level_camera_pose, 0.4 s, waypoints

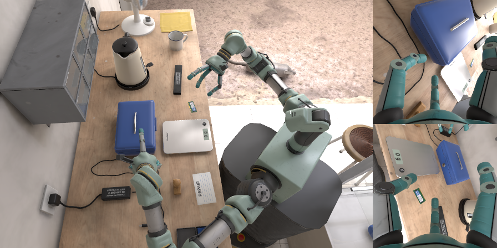R 84 799 687, -58 55 -60, -79 -19 58, 103, tips 0 -49 147, 80 46 142, -32 19 147. L -146 858 381, -20 71 67, -6 -70 72, 99, tips 0 101 137, 25 -14 147, -37 -22 147. Camera 962, 2 85 52, 100 -3 0
R521700422442555440421481558103t500500500i500500500m500500500 L463715345480571567494430572099t500500500i500500500m500500500

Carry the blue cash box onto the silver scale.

R491712420443572460424473559103t500499501 L448719345510576564530437571098
